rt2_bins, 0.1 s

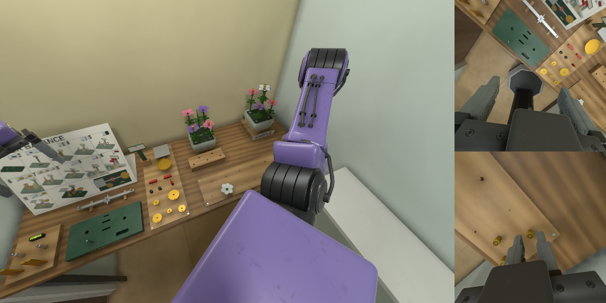R 146 -685 48, 8 5 -100, 45 -89 -1, 22. L 565 38 405, 0 0 -100, 0 -100 0, 94. Base. Head -55 52. Camera 93 -61 729, 35 -50 -79, -82 -57 0

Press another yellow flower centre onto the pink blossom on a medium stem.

0 128 128 123 128 128 128 194 128 128 128 128 128 128 0 128 128 128 128 128
